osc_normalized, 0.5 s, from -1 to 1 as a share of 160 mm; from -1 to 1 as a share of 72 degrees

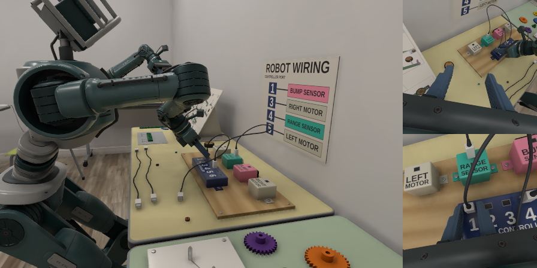R 466 -10 64, 64 0 -77, 1 -100 0, 24. L 397 343 320, 51 -60 -62, -76 -65 0, 56. Base. Camera 221 -890 359, 25 94 -24, 97 -25 1

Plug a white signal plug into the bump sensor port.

[-0.215, -0.026, 0.314, 0.018, -0.001, -0.006, -0.01, 0.052, -0.329, -0.143, 0.006, 0.002, -0.066, -0.01, 0.000, 0.000, 0.000]
